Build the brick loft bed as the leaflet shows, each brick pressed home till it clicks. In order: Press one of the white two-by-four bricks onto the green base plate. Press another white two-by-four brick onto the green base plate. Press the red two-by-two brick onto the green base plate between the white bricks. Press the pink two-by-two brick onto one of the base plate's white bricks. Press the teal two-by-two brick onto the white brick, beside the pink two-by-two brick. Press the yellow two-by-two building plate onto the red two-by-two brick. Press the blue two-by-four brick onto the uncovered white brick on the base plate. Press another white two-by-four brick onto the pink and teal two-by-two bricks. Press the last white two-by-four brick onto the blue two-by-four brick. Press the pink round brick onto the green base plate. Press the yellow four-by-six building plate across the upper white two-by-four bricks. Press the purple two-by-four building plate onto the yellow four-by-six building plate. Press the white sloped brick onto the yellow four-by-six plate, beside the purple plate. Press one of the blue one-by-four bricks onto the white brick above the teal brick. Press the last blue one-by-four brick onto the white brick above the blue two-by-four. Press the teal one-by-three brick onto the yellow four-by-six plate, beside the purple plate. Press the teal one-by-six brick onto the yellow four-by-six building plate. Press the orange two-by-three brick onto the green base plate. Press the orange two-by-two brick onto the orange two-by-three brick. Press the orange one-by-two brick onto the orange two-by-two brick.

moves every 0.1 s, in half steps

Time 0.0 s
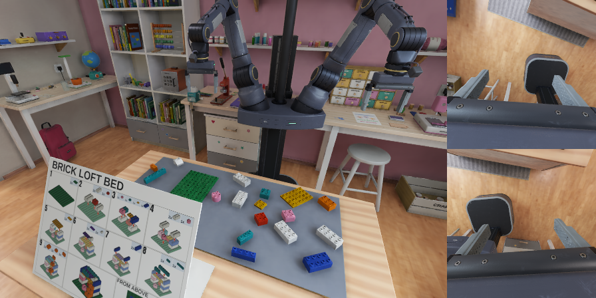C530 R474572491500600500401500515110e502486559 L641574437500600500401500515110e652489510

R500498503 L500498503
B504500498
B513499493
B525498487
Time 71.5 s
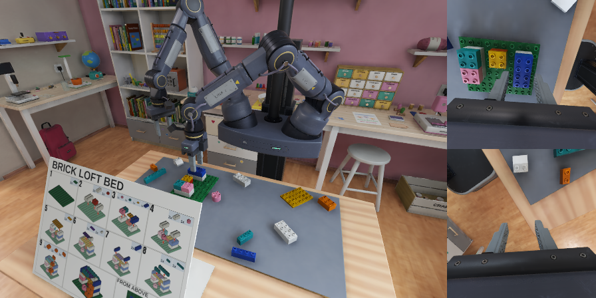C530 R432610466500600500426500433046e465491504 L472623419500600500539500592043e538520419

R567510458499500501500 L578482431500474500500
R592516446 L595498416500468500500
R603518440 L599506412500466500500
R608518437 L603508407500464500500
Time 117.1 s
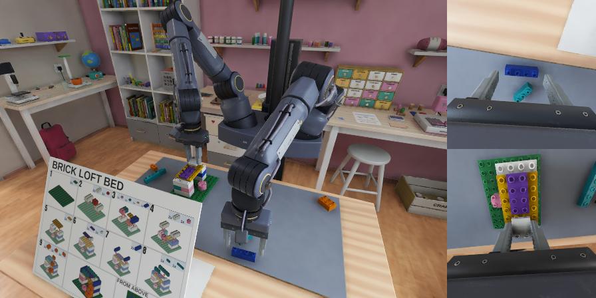C530 R470615417500600500408500540030e457501471 L511628336500600500405500530077e555536392

R501502499
R501506496500502500500
R500506497
R500502497
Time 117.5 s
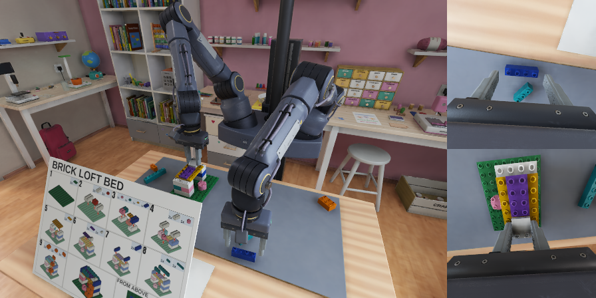C530 R470617416500600500409500541030e457502470 L511628336500600500405500530077e555536392

R501502499
R503504500
R501504501
hold
hold
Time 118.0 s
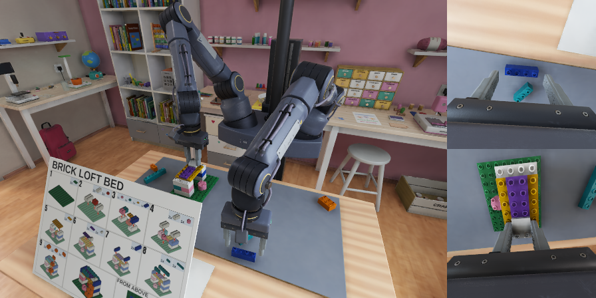C530 R470617416500600499409500541030e457502470 L511628336500600500405500530077e555536392

R503510503503500500500
R502516504
R503522506
R502526507
R502520507
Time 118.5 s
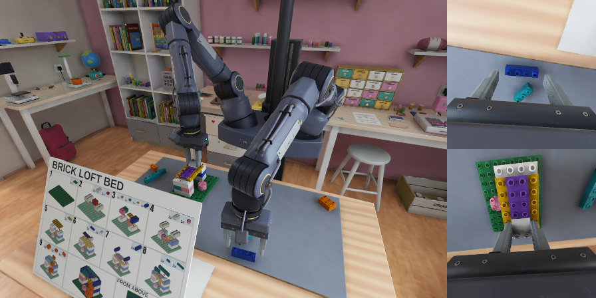C530 R470618416500600500409500541031e456503469 L511628336500600500405500530077e555536392

hold
hold
R502510504 L500512500
R501502501 L500524500
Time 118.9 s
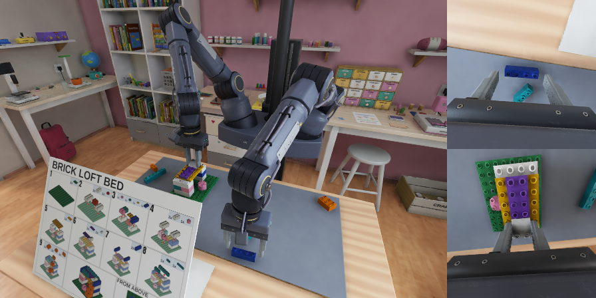C530 R470618416500600501409500541031e456503469 L511630336500600500405500530077e555537392

R501500501499500501500 L501530501
L501528501
L501518501
hold
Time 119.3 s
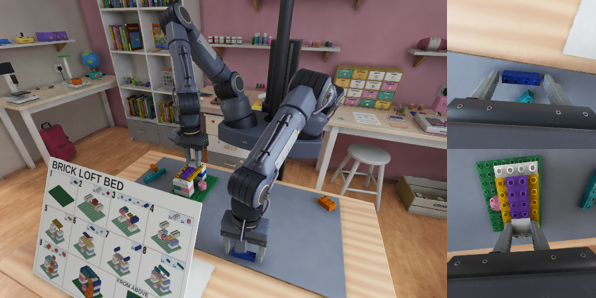C530 R470618416500600500409500541031e456503469 L511635336500600500405500530077e554541391

hold
R501500501500500500512 L503498500500500500460
L503498500500500500460
L501500501500500500460
hold
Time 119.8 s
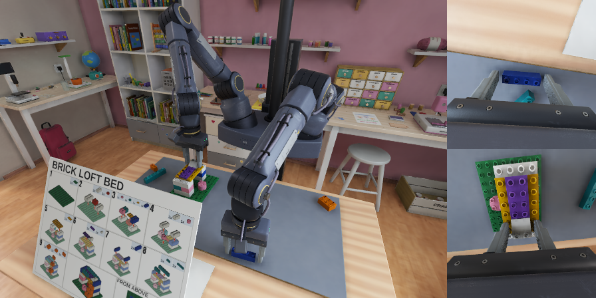C530 R469618416500600500409500541043e456503469 L511635336500600500405500530077e554541391

hold
L501498501499500501460
L501498501499500501490
L501498501500500500490
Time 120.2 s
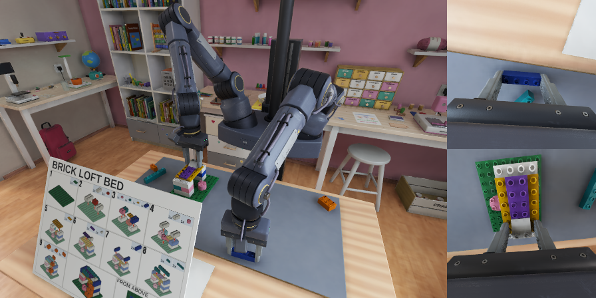C530 R469618416500600500409500541043e456503469 L510635336500600500405500530063e554540391

L503498500500500500490
hold
hold
L501500501
hold
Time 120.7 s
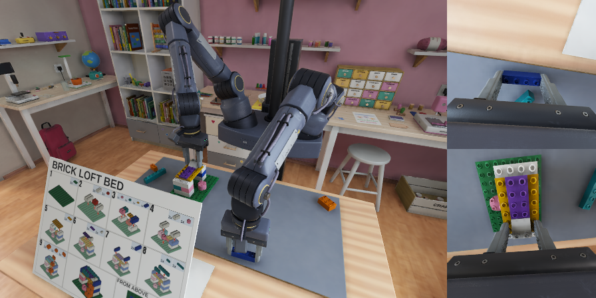C530 R469618416500600500409500541043e456503469 L511635336500600500405500530063e554540391

hold
hold
R504480498 L501478501
R503464500499498501535 L499456504
R496460516499494501500 L487446520
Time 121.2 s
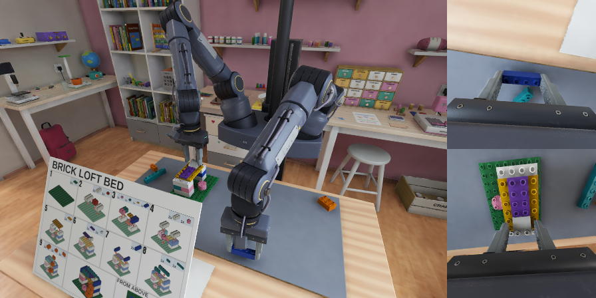C530 R470614416500600500408500540043e457501471 L510631336500600500405500530063e554538392

R486470539500490500500 L470452541500502500500
R467478573500484500500 L446460567500504500500
R454486599500476500500 L428470589500504500500
R449490614500472500500 L420474597500504500500
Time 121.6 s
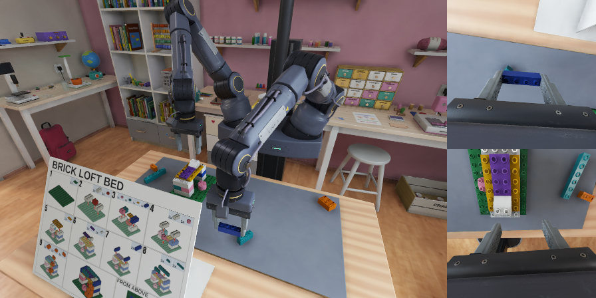C530 R463610429500600500404500529077e459496485 L500623349500600500405500532063e550530399

R447490618500472500500 L416474602500506500500
R450490612501474501500 L417476600501506501500
R453494603501474501500 L416476602501506501500
R468504572501482501500 L417476600
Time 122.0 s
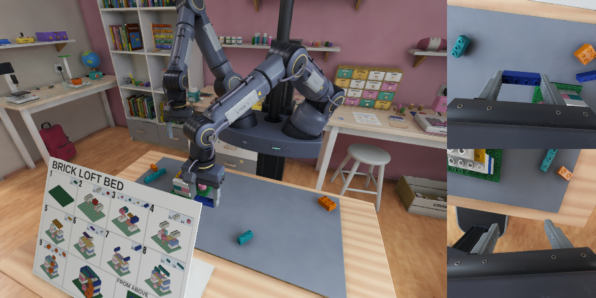C530 R452608453500600499400500510078e468490502 L481618371500600500407500536063e540526411

R484512537500490500500 L420476597500504500500
R495510514 L420478597500506500500
L429484587500506500500
R503498500501500501500 L451500561
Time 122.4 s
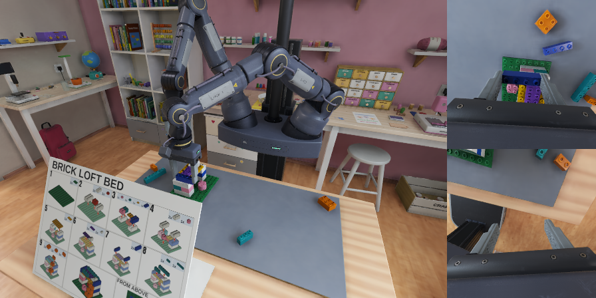C530 R450610458500600499400500505078e468490504 L464613391500600500408501539063e531528422

L473518535501502501500
L491522513
L499512504
L503502500
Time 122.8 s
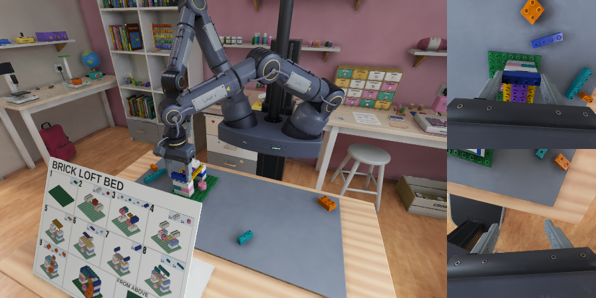C530 R450610458500600500400500505078e468490503 L460617395500600500408500540063e528531424

hold
hold
L504502501
L506504503
L506504503
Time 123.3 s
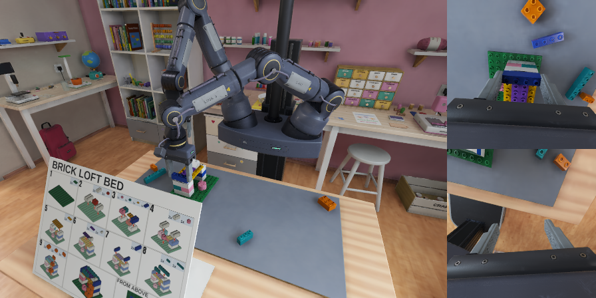C530 R450610458500600500400500505078e468490503 L461618395500600500408500540063e529531423

L503502503
L503504503
L503506503
hold
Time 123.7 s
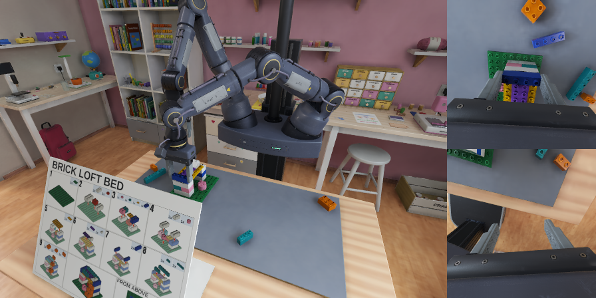C530 R450610458500600500400500505078e468490503 L461618396500600500408500540063e529531424

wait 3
L504504504
hold
hold
L503502503500500500500
hold
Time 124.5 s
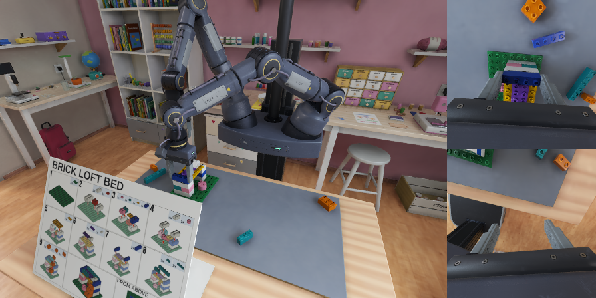C530 R450610458500600500400500505078e468490503 L461619396500600500408500540063e529531424

hold
L506510503501500499500
L507520504
L510528504503500497500
L511532505
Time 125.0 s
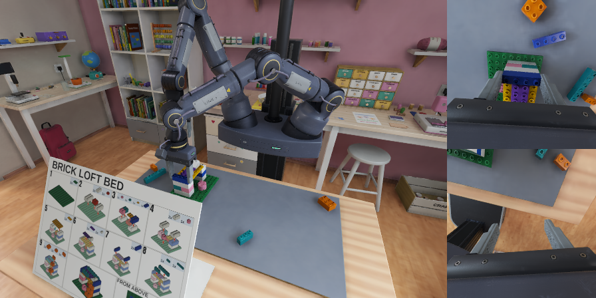C530 R450610458500600500400500505078e468490503 L461619396500600500408500540063e528532424

L511532505
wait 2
L507516504501500499500
L506504503500500500512
L503500503
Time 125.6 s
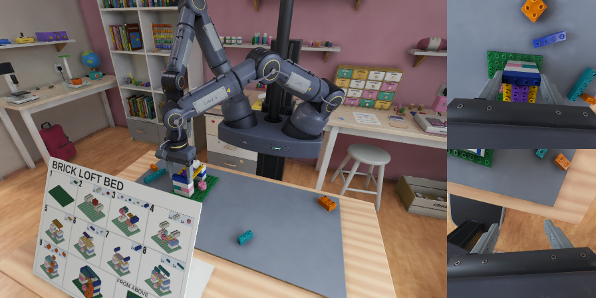C530 R450610458500600500400500505078e468490503 L461619396500600500408500540063e528531424

hold
hold
hold
hold
hold
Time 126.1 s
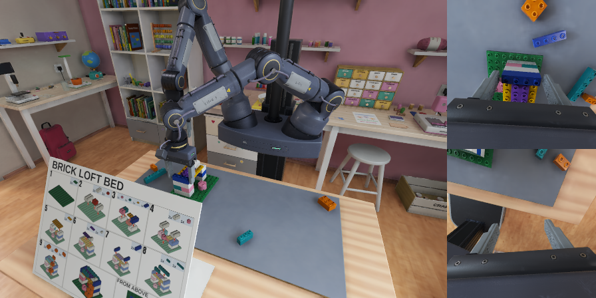C530 R450610458500600500400500505078e468490504 L461620396500600500408500540075e528531424

L503498500
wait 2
L503476500
L506456500500500500460
L515446490500504500460
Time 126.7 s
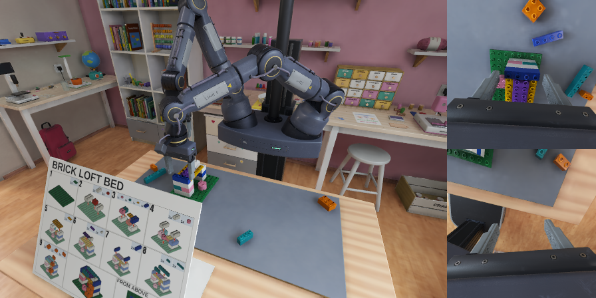C530 R450610458500600500400500505078e468490504 L462614396500600500408500540075e529529424

L530450476500508500460
L555468453500516500500
R503498497 L577490435500522500500
R501498479 L591510423500526500467
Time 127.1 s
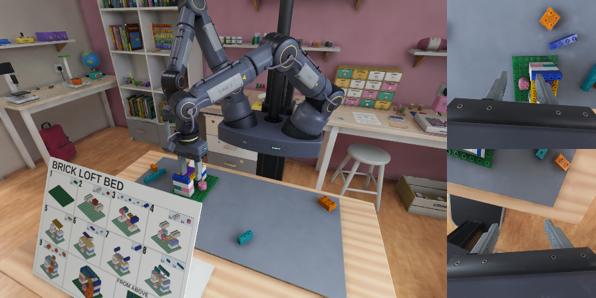C530 R450610458500600500400500506078e468490503 L472609387500600500413500550048e537521419

R499498458 L595520419500528500500
R495498424 L593530418500528500500
R494496393 L596536415500528500500
R493496376 L593538418500526500500
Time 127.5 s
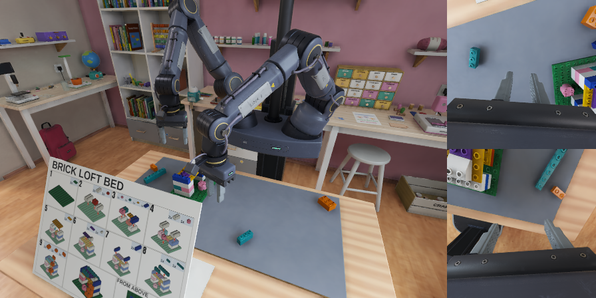C530 R448609442500600500400500505078e460494495 L491615369500600500425499567029e549519407

R492494374e451542424 L594538420499526499500
R492494377 L589538425499526499500
R492496374 L581540431500524500500
R493496373 L554540454500516500500
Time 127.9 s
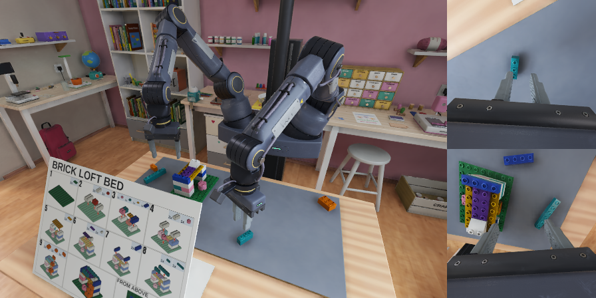C530 R446609412500600501400500505078e451503478 L512624351500600501440500580029e559523397

R493498384 L523534481
R494510404 L507520498
R495528424 L503506500
R497560442
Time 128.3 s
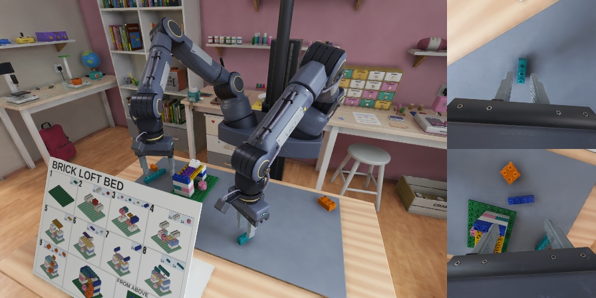C530 R444611394500600501400500505078e449513461 L513628349500600500441500581029e560526394

R498586452
R499582469
R500558486e488542475
R500528497
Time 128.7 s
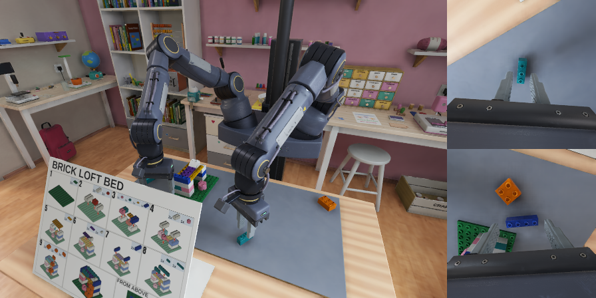C530 R443628386500600500400500505078e447525451 L513628349500600500441500581029e560526394

hold
R503498503
hold
R503500500
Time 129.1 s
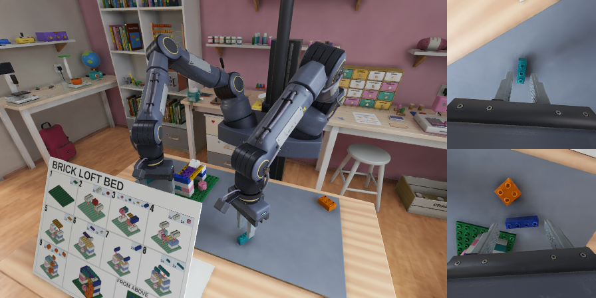C530 R443628386500600500400500505078e447525451 L513628349500600500441500581029e560526394

R503512500
R501524501
R501530501
R501530499500498500500
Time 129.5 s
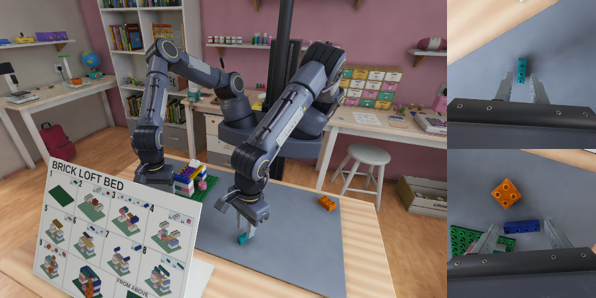C530 R443634386500600500400500505078e446528450 L513628349500600500441500581029e560526394

R503518500
hold
hold
R501498501500500500460
R501498501500500500460
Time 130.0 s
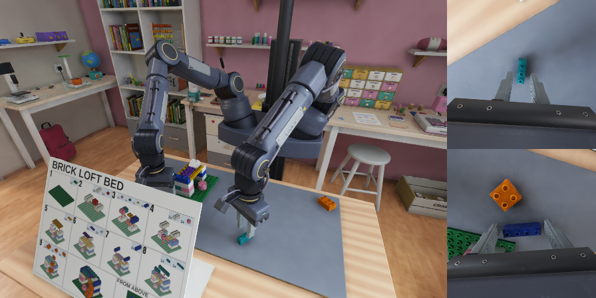C530 R443635386500600500400500504078e446529449 L513628349500600500441500581029e560526394

R501498501500500500460
hold
R503498500500500500460
R503498500500500500490
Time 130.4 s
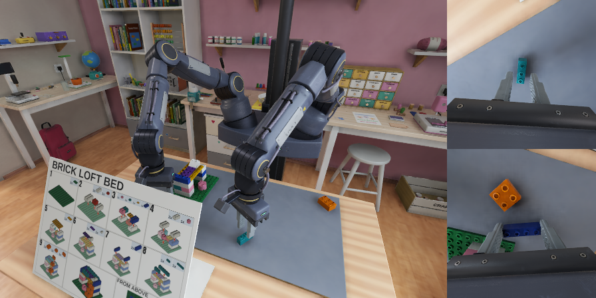C530 R443635386500600500400500505063e446530449 L513628349500600500441500581029e560526394

R503498500500500500490
R501498501499500501490
hold
hold
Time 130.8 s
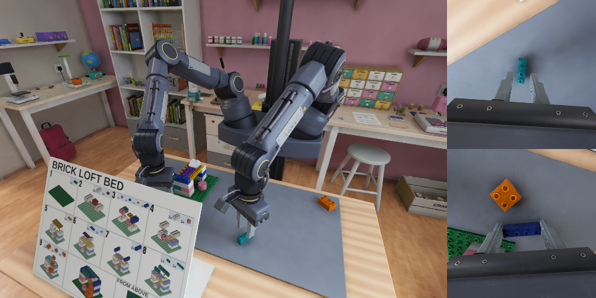C530 R443635386500600500400500504063e446529449 L513628349500600500441500581029e560526394

hold
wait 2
R503480503
R503456503
R509422508500502500500
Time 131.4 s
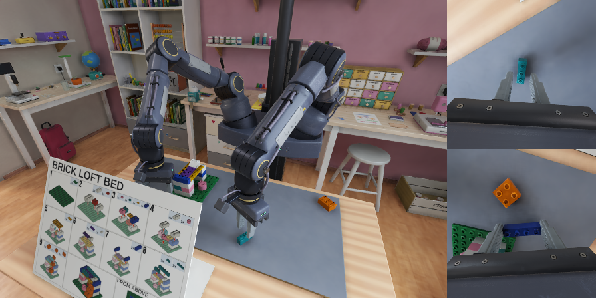C530 R443629386500600500400500505063e446527450 L513628349500600500441500581029e560526394

R516402518501506499500
R525402529501508499500
R531418537500512500500
R541442550500514500500
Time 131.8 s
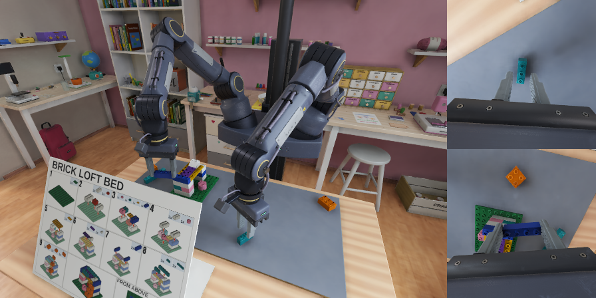C530 R448612391500600500401500511063e451513459 L513628349500600500441500581029e560526394

R550468561501518499500
R562482577501522499500e520454552
R574488588500526500500e525452556
R577494594500526500500
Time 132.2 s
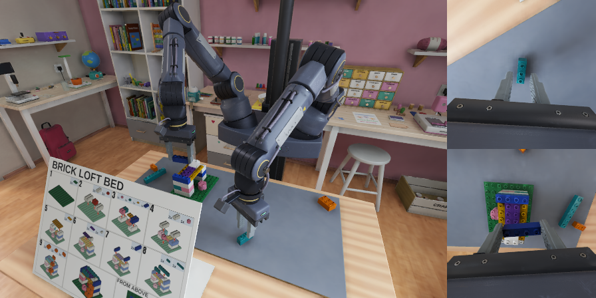C530 R462607409500600499404500529063e456502471 L513628349500600500441500581029e560526394

R577500591501524499500
R558510570501518499500
R535522544500512500500
R516538518
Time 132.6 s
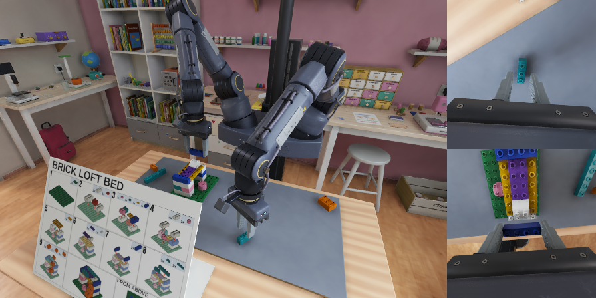C530 R473610422500600500408500540063e461496477 L513628349500600500441500581029e560526394

R501546499500502500500
R497536494
R498518496
R500504500
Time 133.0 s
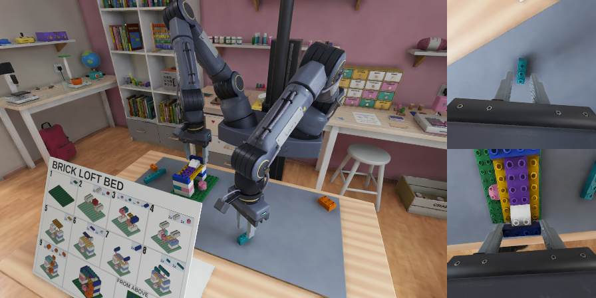C530 R472617421500600500409500540063e459499472 L513628349500600500441500581029e560526394

R501500501
hold
hold
R503502500
R501504501
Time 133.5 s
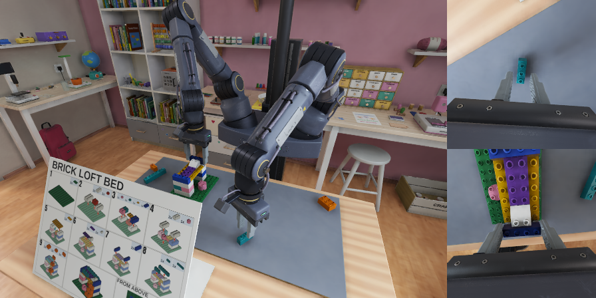C530 R472617421500600500408500540063e459500471 L513628349500600500441500581029e560526394

R500504500
R500502500
R501504499
R503506500
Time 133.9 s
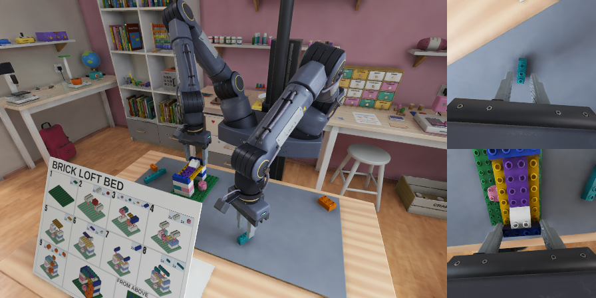C530 R472618421500600500408500540063e459500470 L513628349500600500441500581029e560526394

hold
hold
R501508501
R503514503501500499500
R502520504
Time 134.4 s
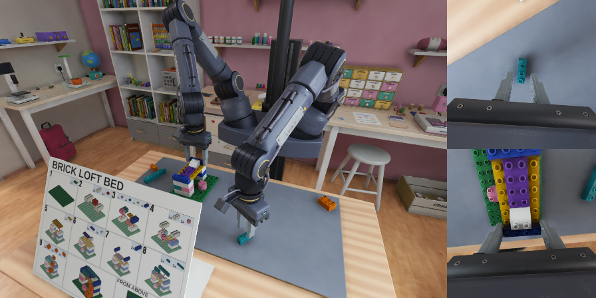C530 R472619421500600500408500540063e459500470 L513628349500600500441500581029e560526394

R503520506
R503516506501500499500
hold
hold
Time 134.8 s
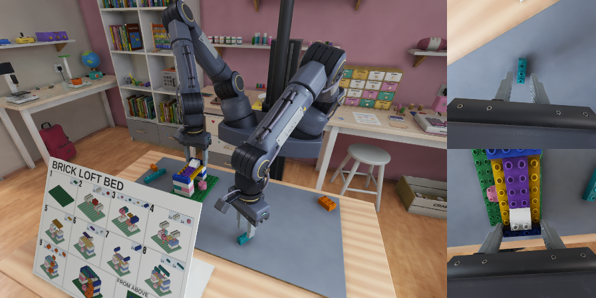C530 R472619421500600501408500540063e459501469 L513628349500600500441500581029e560526394

R502508504500500500500 L501510501499502501500
R501502501 L501522501
R501500501 L501526501500502500500
L500524500
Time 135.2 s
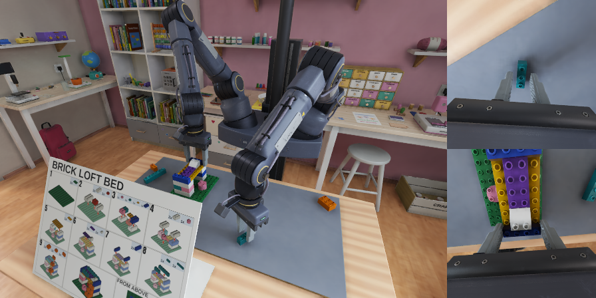C530 R472619421500600501408500540063e459501469 L513633349500600500442500582029e559528393

L500514500
hold
hold
R501500501497500500512 L501500501500500500471
hold
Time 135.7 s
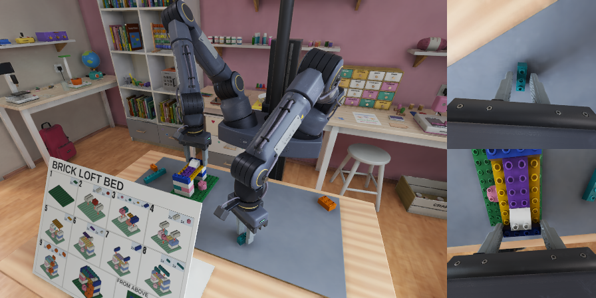C530 R472619421500600500408500540063e459501470 L512634349500600500442500582029e559529393

R503500500500500500500
L503498500
hold
R501498501
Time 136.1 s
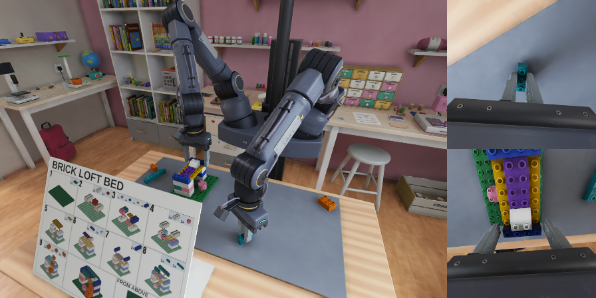C530 R472619421500600500408500540075e459501469 L513634349500600500442500582015e559529393

hold
hold
hold
R501476501 L501478501
R501452501 L499456504
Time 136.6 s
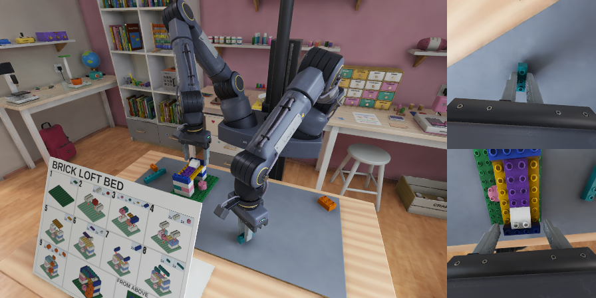C530 R472616421500600500408500540075e459500471 L512631349500600500442500582015e559529393

R500428503 L492440514500498500500
R495422506500502500460 L483442527500492500500
R477436519500506500460 L461450554500484500500
R456462535500508500460 L442462577500478500500
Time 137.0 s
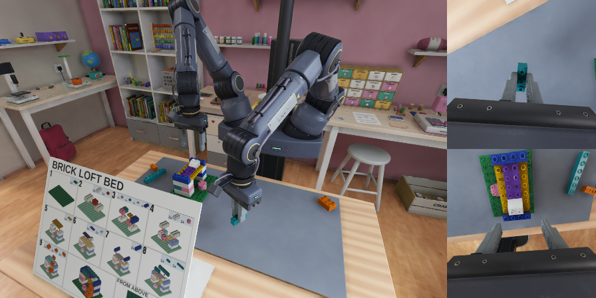C530 R468602423500600500409500542060e463494482 L506620357500600500436500577015e558521399

R428488553500514500462 L429468590500474500500
R406502568500518500500 L423468597500470500500
R396514576500520500500 L421468599501470501500
R394518576501520501500 L423470600501470501500
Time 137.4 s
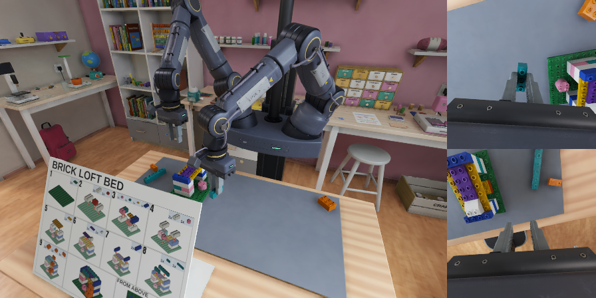C530 R448604438501600500416501554030e463492493 L489614378500600500421500561015e549516411

R399520573501520501500 L425470597500472500500
R407520567500518500500 L425470594500472500500
R435522549499512501500 L432476587501474501500
R464524527500506503500 L443488575501478501500
